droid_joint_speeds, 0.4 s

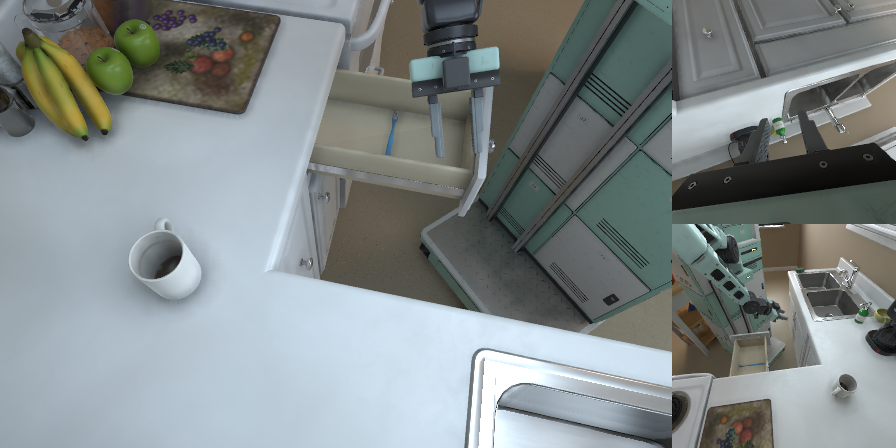R joints 53 56 32 137 87 23 6, 576 -91 349, 30 70 -65, -83 52 19, 39. Torso joints 922. Camera 916 135 861, -23 -38 -90, -84 54 -1

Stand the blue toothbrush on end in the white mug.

[0.27, 0.11, -0.36, -0.06, 0.10, -0.14, -0.56, 0.64, 0.000]
